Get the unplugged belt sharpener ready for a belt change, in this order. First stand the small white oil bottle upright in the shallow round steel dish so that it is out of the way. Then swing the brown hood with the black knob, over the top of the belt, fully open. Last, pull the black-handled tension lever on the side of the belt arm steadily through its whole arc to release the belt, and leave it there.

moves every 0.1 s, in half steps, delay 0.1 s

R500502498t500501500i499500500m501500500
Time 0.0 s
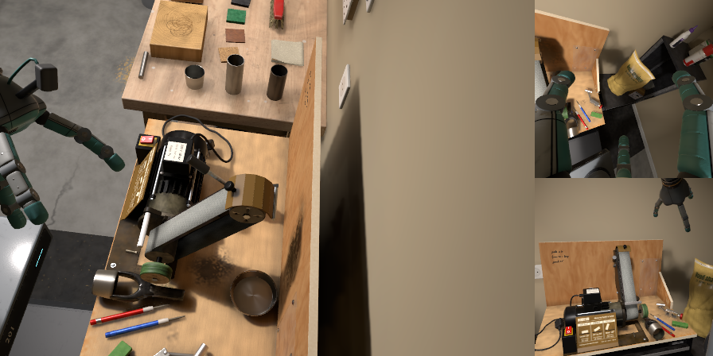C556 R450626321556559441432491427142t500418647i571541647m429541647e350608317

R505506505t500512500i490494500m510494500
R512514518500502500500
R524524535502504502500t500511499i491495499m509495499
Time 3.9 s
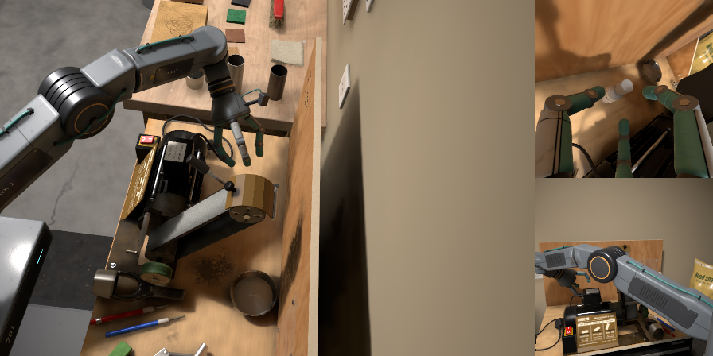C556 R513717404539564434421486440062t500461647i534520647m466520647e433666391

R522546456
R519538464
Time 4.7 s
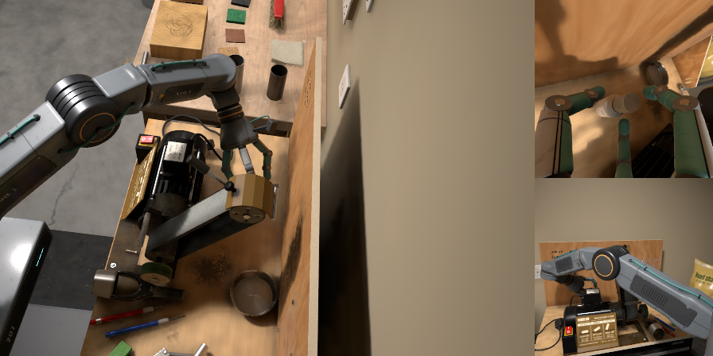C556 R519726395539564434421487440062t500461647i534520647m466520647e436666387

Rt500505500
Rt500505500i495497500m505497500
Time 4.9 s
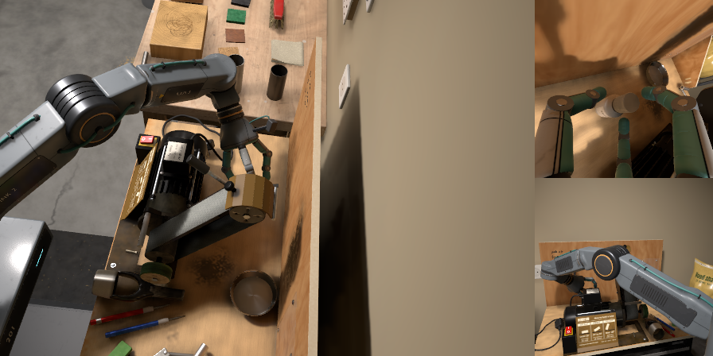C556 R519726395539564434421487440055t500465647i531518647m469518647e436666387

Rt500505500i495497500m505497500
Rt500505500i495497500m505497500
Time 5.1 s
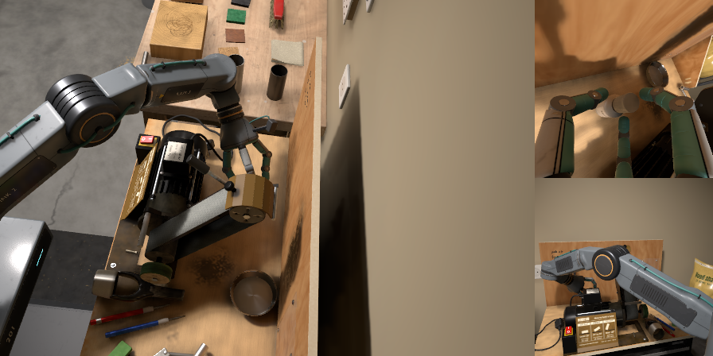C556 R519726395539565434421487440050t500467647i528517647m472517647e436666387

Rt500505500i495497500m505497500
Rt500505500i499499499m505497499
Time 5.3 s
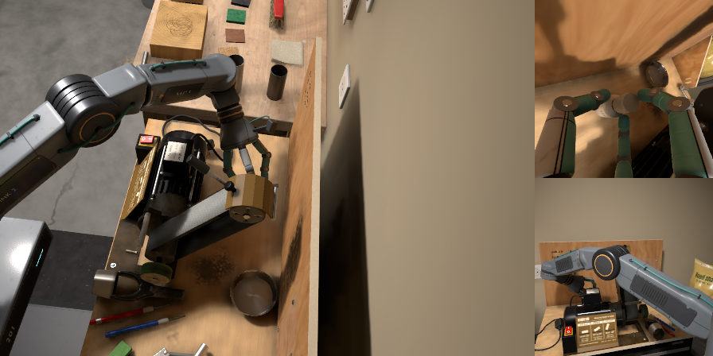C556 R519726395539564434421487440043t500470647i526515647m475515647e436666387

Rt500505500m505497499
Rt500505500m505497500
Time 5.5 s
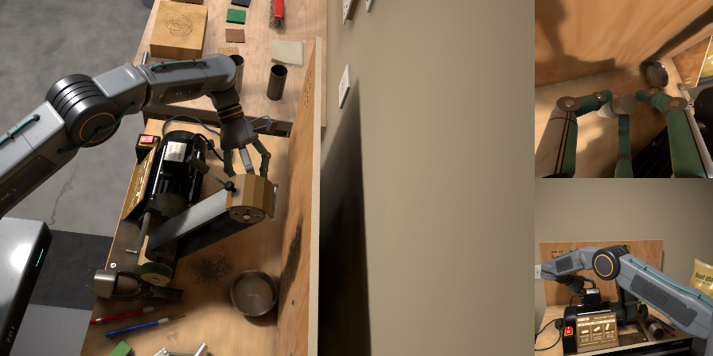C556 R519726395539564434421487440037t500473647i524514647m477513647e436666387

Rt500505500i501501500
Rt500505500m504498500
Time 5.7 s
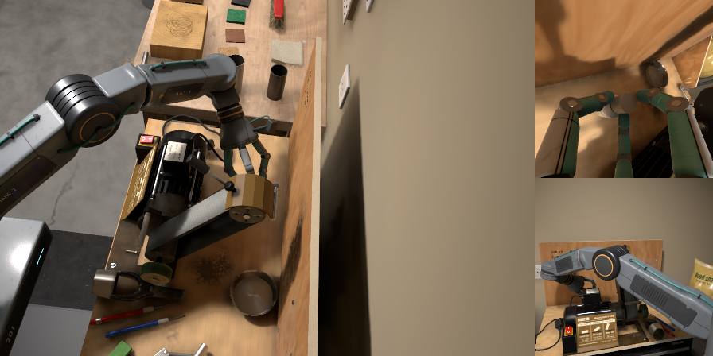C556 R519726395539564434421487440034t500476647i524514646m480512646e436666387

Rt500501500m501499499
Rt500503498i495497498m505496497
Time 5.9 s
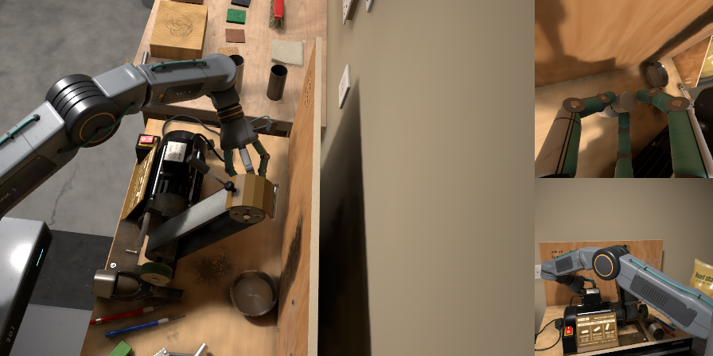C556 R519726395539565434421487440032t500479647i525515646m481511647e436666387

Rt500506497i491494497m509494495
Rt500508496i489493496m512493495
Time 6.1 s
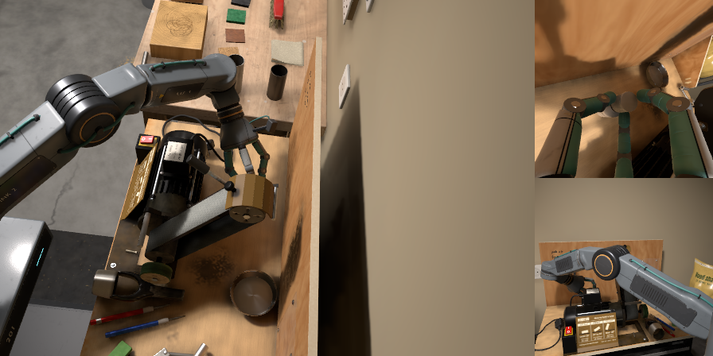C556 R519726395539565434421487440032t500479647i525515646m482511647e436666387

R498498498t500508497m511493495
R498490498t500507497i494496498m508494496
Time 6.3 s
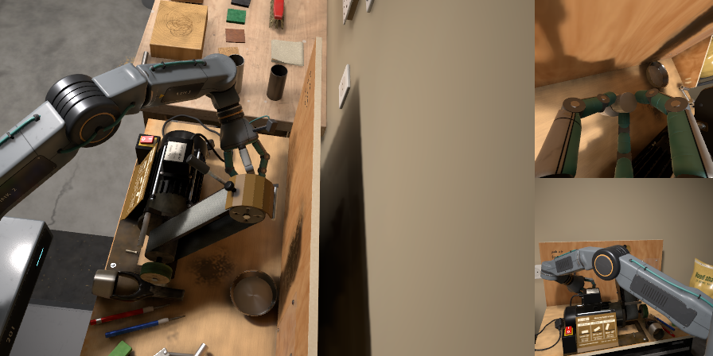C556 R519726395539565434421487440028t500479646i522513646m483510646e436666387

R498478498t500506498i497498499m506495497
R498466498
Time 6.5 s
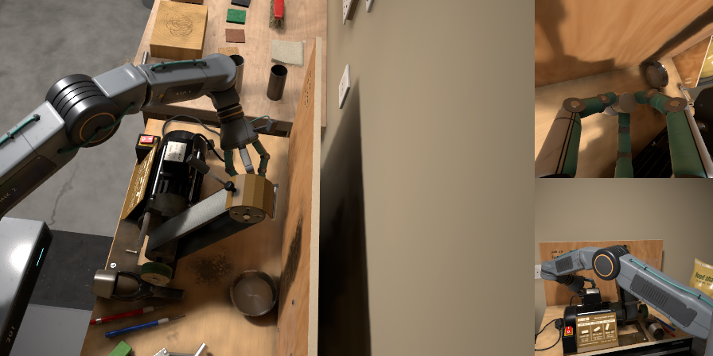C556 R519726395539565434421487440027t500479646i521513645m484510646e436666387

R498458498m506495497
R498460498i496497498
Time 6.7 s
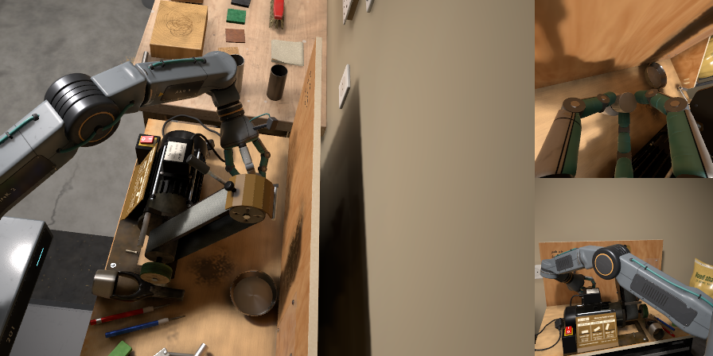C556 R519724395539565434421486440028t500479646i522513646m483510646e436665386

R498466498t500507497i494496498m507494496
Rt500508497m508493496
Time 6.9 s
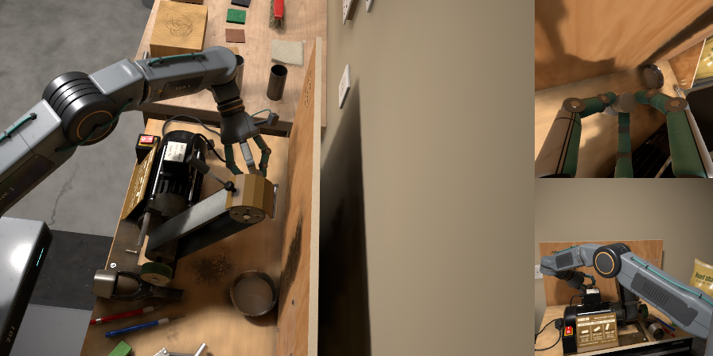C556 R519720395539565434421487440028t500479646i522513646m483510646e436663386

R498490498t500509496i493495497m509493495
hold
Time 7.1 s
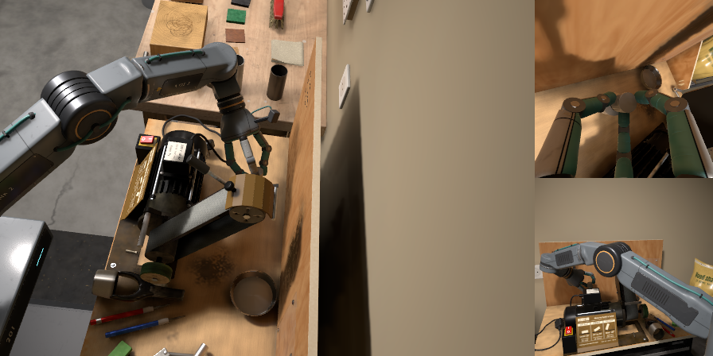C556 R519718395539565434421487440028t500479646i522513646m483510646e436663386

hold
hold
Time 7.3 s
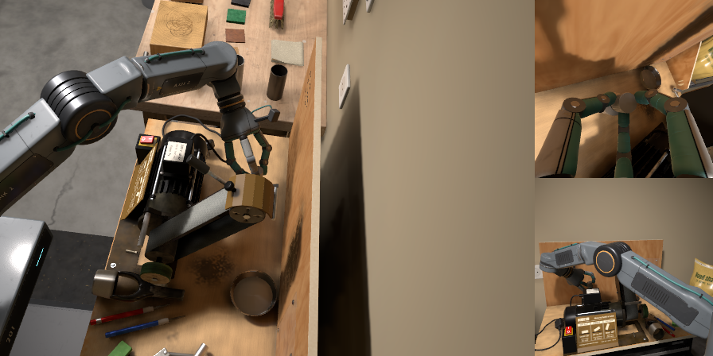C556 R519718395539565434421487440027t500479646i521513645m483510646e436663386

hold
hold
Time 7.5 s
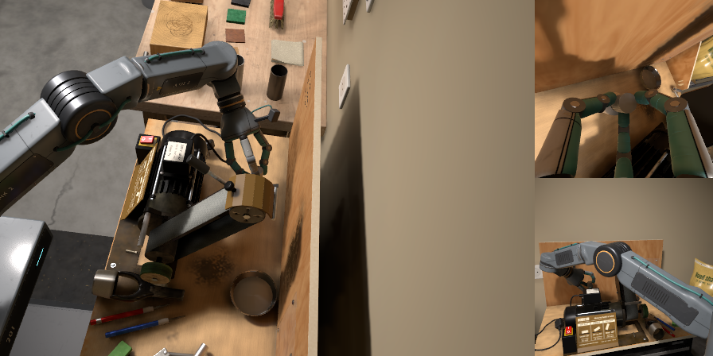C556 R519718395539565434421487440027t500479646i521513645m483510646e436663386

R496500498i494495498m508492496
hold
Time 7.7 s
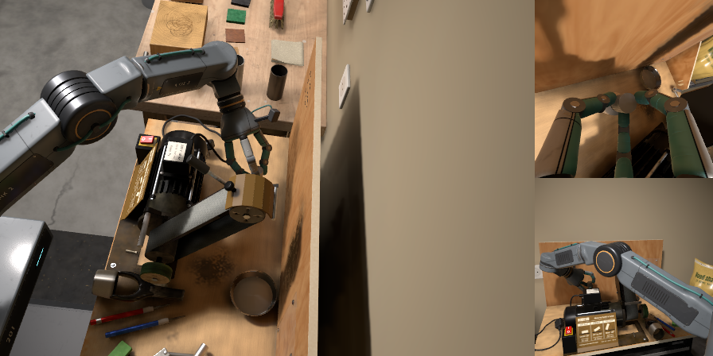C556 R519718395539565434421487440027t500479646i521513645m483510646e436663386

R497500496
hold
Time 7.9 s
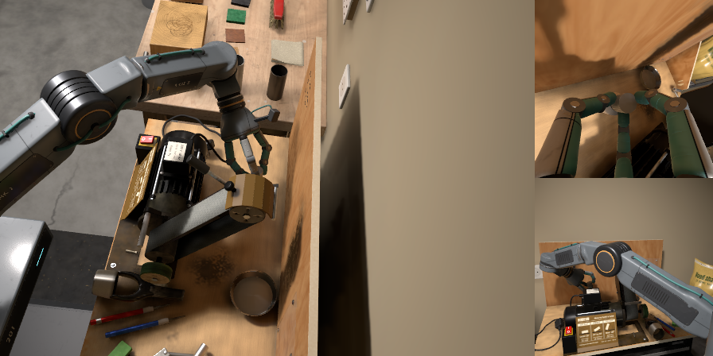C556 R518718395539565434421487440027t500479646i521513645m483509646e435663386

hold
hold
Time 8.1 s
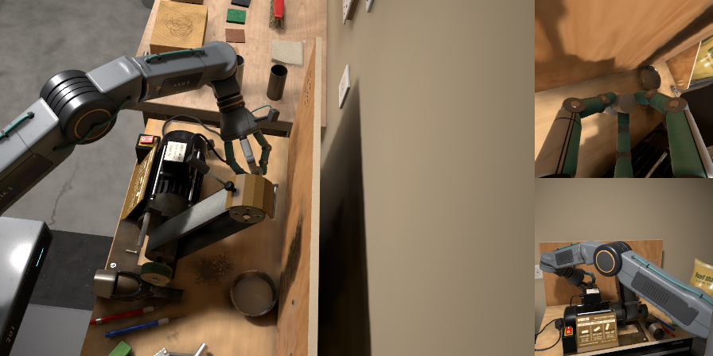C556 R518718395539564434421487440027t500479646i521513646m483509646e435662386

hold
R492486499506492503500
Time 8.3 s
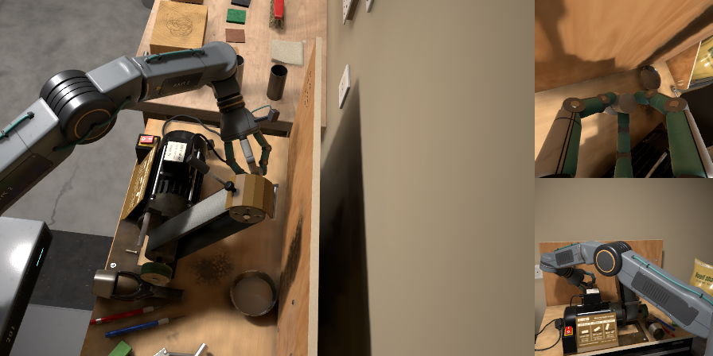C556 R518718395539565434421487440027t500479646i521513646m483509646e435662386

R484468498509484507500
R476444495513472510500
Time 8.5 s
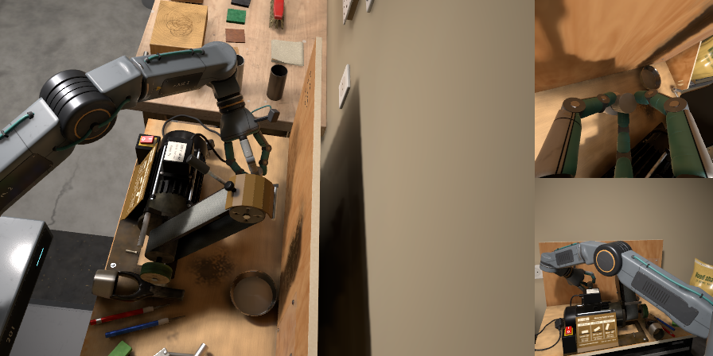C556 R518717395539565435421486440027t500479646i521513646m483509646e435661385

R469428494513462510500i495494498m509492495
R463418491511456507500
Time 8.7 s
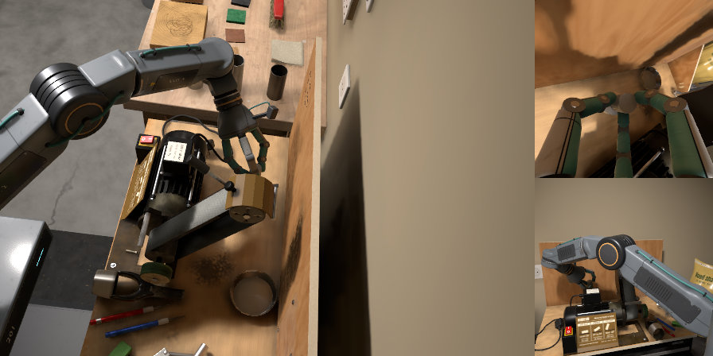C556 R517712395542569441427487433027t500479646i521513646m483509646e430650381

R461412491507452505500
R459410491504452502500
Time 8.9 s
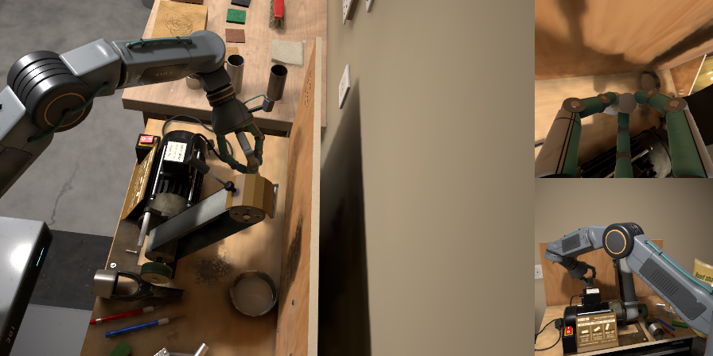C556 R515708395546571447434487426027t500479646i521512646m483509646e427644378

R459408489502450500500
R457410489500450500500
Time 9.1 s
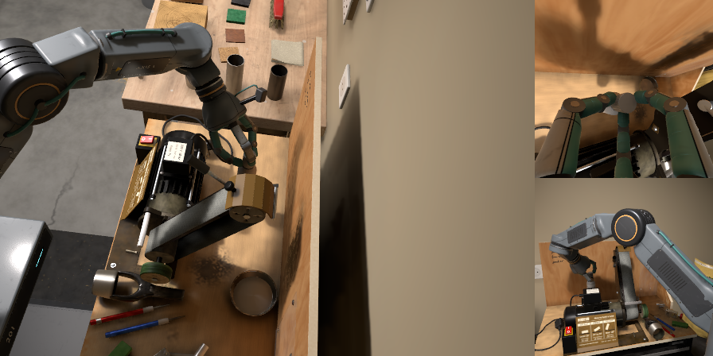C556 R512700394552572454445488417027t500479646i521512646m483509646e421635373

R455412486500450500500
R453414486500450500500
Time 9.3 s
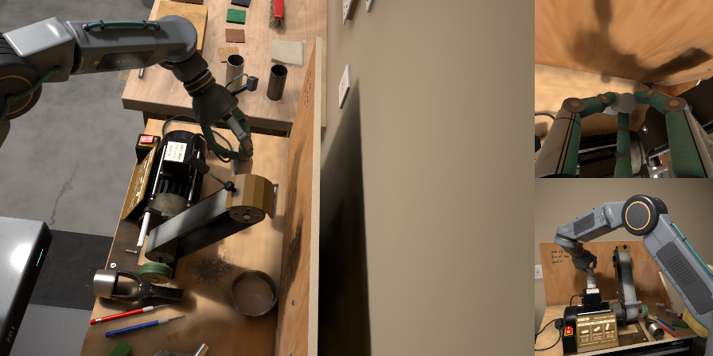C556 R509693394558572462457488411027t500479646i521512646m483509646e414627368

R451416486500450500500i496495498
R449420486500450500500
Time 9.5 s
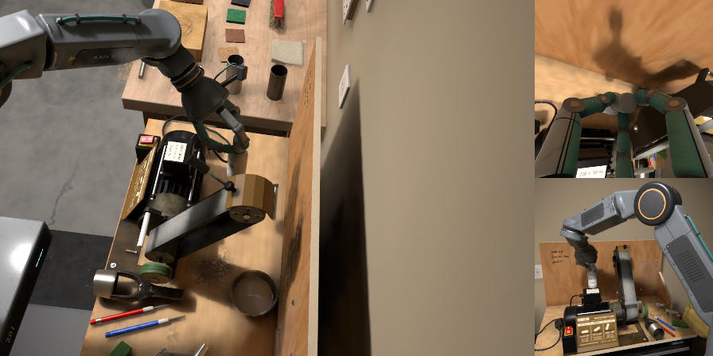C556 R505686393563572470470487405027t500479646i521512646m483509646e408621362

R445424485500450500500
R442430483500450500500
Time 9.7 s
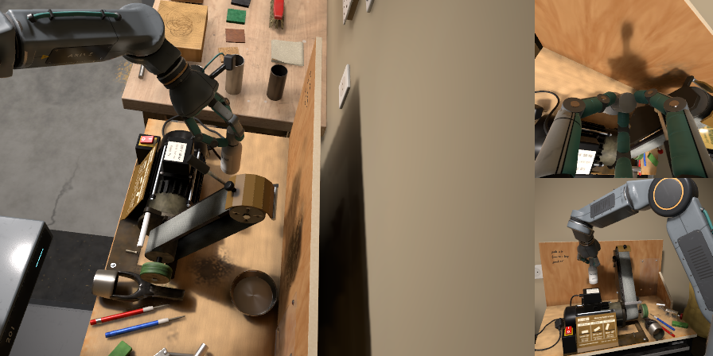C556 R502679392567572479483487402027t500479646i522512646m483509646e401616356

R436436480500450500500
R432442477500450500500
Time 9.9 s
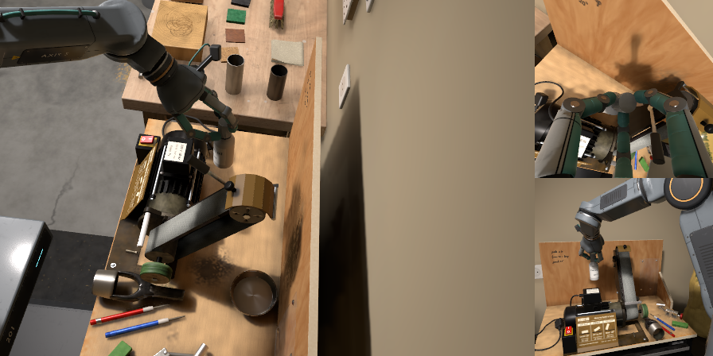C556 R497673392569571489497487401027t500479646i522512646m483509646e395612350

R429450475502450502500
R423458470500450502500
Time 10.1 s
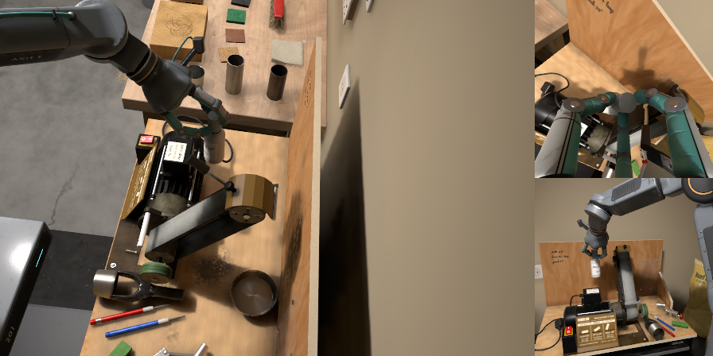C556 R491667390570571501515487402027t500479646i522512646m483509646e384608340

R422466464500450502500
R421474456500452500500
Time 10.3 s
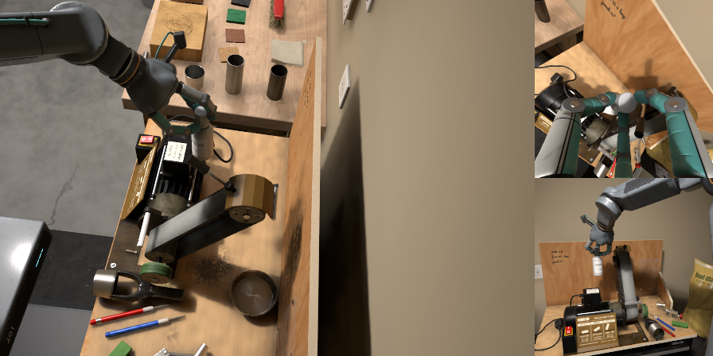C556 R486665389569572508525487404027t500479646i522512646m483509646e380607337

R426482450502456500500
R437488444502460500500
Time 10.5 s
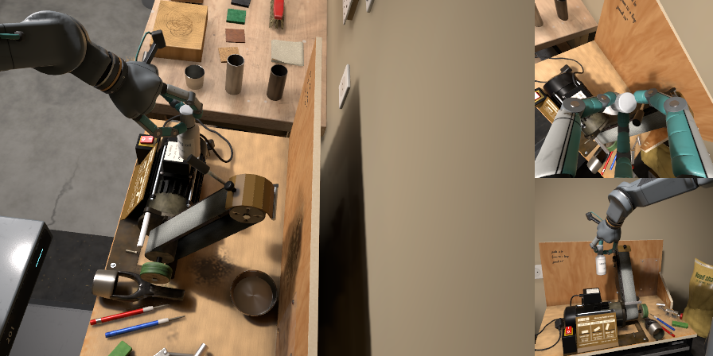C556 R480662386567572517538487408027t500479646i522512646m483509646e373606331

R448494437500466502500t499509496i496496498m508491494
R460498430500470502500
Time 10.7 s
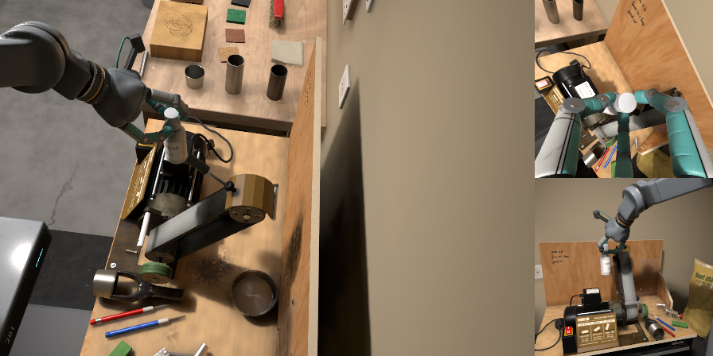C556 R474661382565572525548487413027t500479646i522512646m483509646e366606327

R471502426500474502500
R482506421500476500500
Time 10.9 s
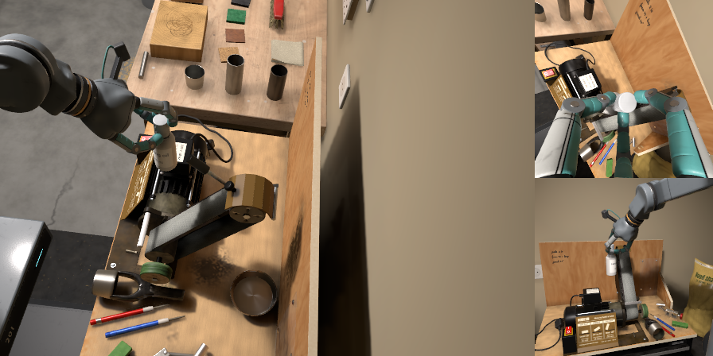C556 R470661376562572531555487418027t500479646i522512646m483509646e360606324

R489510414500478500500
R498514407500480500500
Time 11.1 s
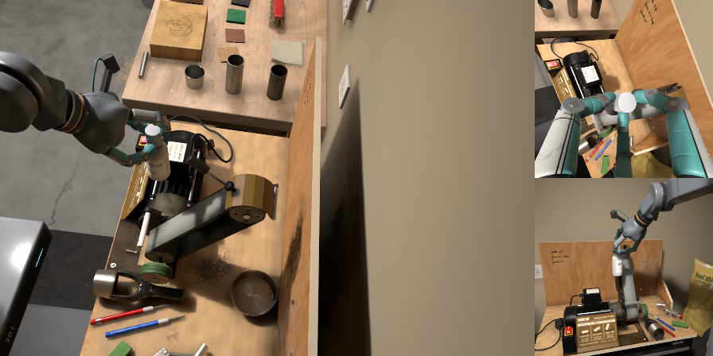C556 R468661370560572535561488421027t500479646i522512646m483508646e357606324

R503516400500480500500
R512522391498478498500
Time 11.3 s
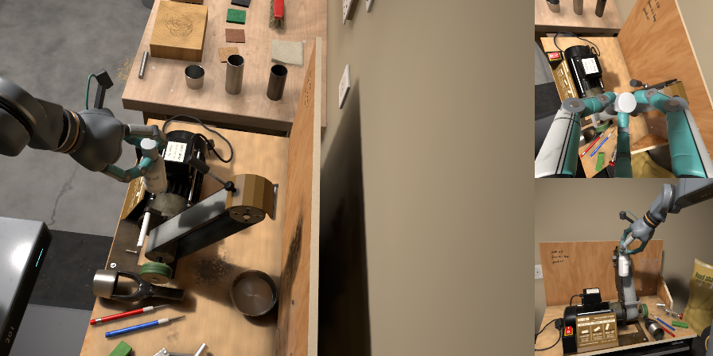C556 R468662363558572538565488425027t500479646i522512646m483508646e355606326

R523528384498476498500
R537540380498474498500
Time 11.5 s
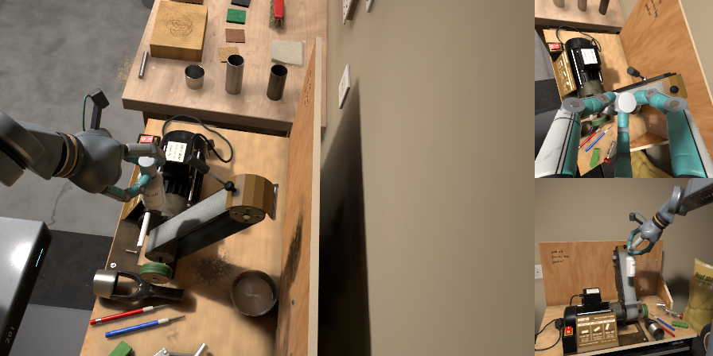C556 R468663355555572542569488429027t500479646i522512646m483508646e356606328

R552552380500474500500
R568564390500472500500
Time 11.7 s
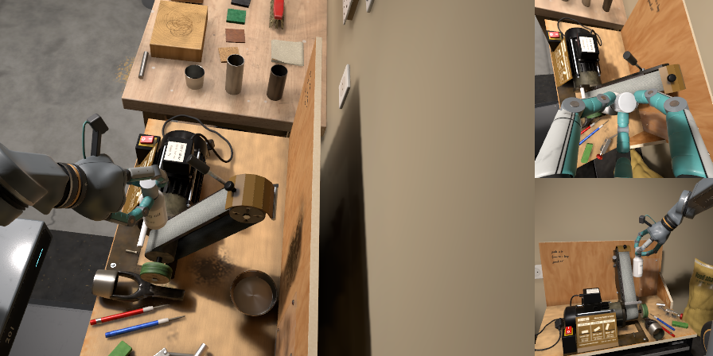C556 R471665346553572545574487434027t500479646i522512646m483508646e361606329

R583574406500472500500
R594582425498472500500
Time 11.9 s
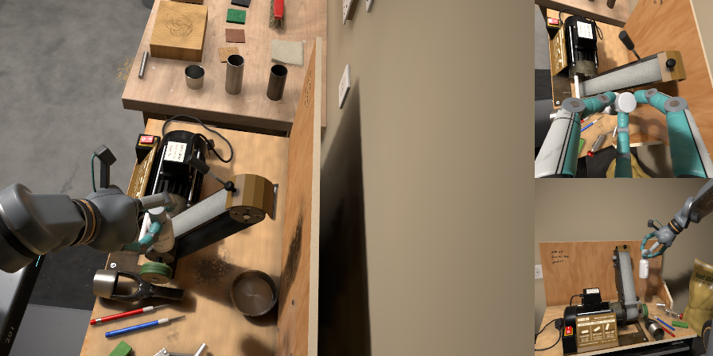C556 R475670337549572549579488439027t500479646i522512646m483508646e372606327

R600588440498472500500
R605592455498474498500
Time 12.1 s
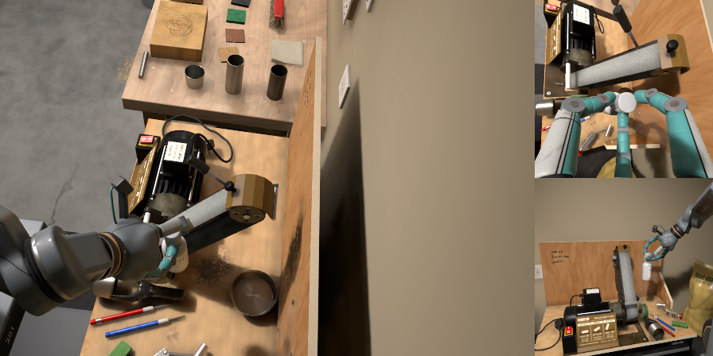C556 R483676330545572553583488446027t500479646i522512646m483508646e384607322

R607596465500474498500
R610598478500476498500t499509496i497496499m508492496
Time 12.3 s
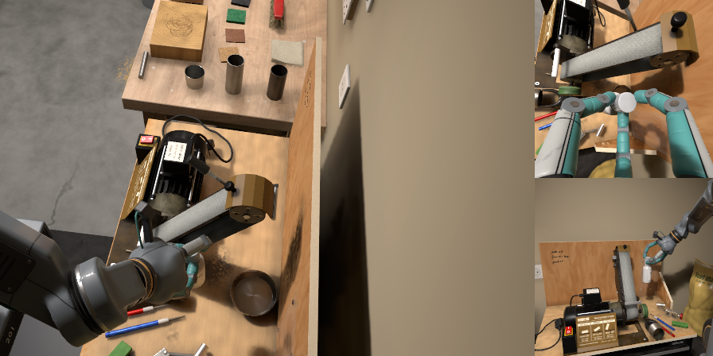C556 R491683326540572556587488453027t500479646i522512646m483508646e397611317

R608598490500478500500
R602598503500480498500
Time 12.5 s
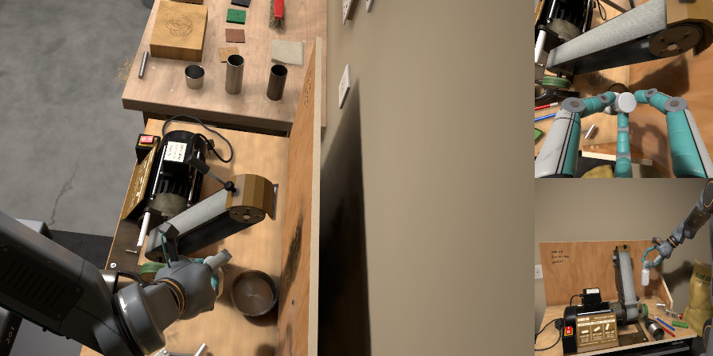C556 R500691324536572559591488459027t500479646i522512646m483508646e409616312

R593594516500484498500
R575584530500488498500
